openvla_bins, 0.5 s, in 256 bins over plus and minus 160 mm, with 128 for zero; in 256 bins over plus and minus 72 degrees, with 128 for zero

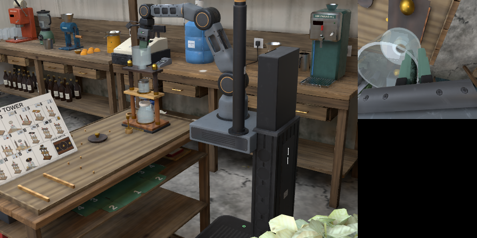R -181 -365 2205, -15 92 37, 24 -33 91, 7. Base. Camera 833, -4 -94 -34

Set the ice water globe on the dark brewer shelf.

129 144 134 128 128 128 13 128 128 128
